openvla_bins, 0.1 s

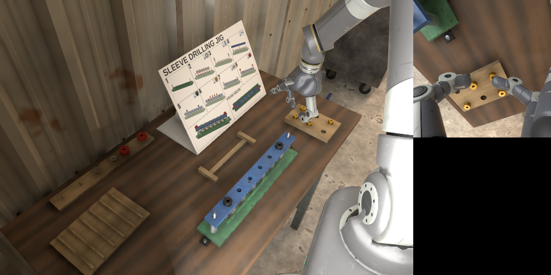R 309 -88 1121, -2 70 71, -33 -67 66, 33, tips 0 -30 158, 30 121 160, 0 27 160, -30 125 157. Base. Camera 816, 2 -70 -72

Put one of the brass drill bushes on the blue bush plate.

130 129 137 129 131 130 57 128 128 128 128 128 128 128 128 128 128 128 128 128 128 128
